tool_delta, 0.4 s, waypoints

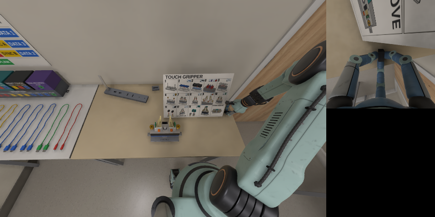R 471 688 402, -13 98 16, 62 -5 78, 11, tips 0 -13 147, 12 8 147, -11 6 146. Base. Head 0 58. Camera 705, 0 85 53, 100 0 0

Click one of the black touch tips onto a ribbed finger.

R501500495500500500489t500509495i489491493m510494494 B500500500
